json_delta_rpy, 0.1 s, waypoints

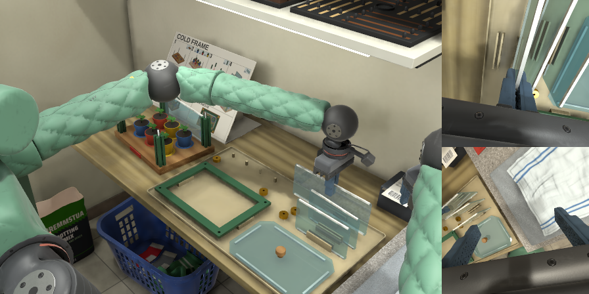R 679 -559 308, 31 14 -94, -27 -94 -23, 110. L 825 -241 118, 2 0 -100, -100 -5 -2, 3. Base. Camera -43 -835 920, 53 64 -55, 77 -64 0

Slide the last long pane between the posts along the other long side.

{"right": {"position": {"x": -0.3, "y": -0.8, "z": -0.2}}, "left": {"position": {"x": -1.2, "y": 3.0, "z": 79.2}, "rotation": {"roll": -0.2, "pitch": 0.6, "yaw": 0.0}, "grip": 0.00}}
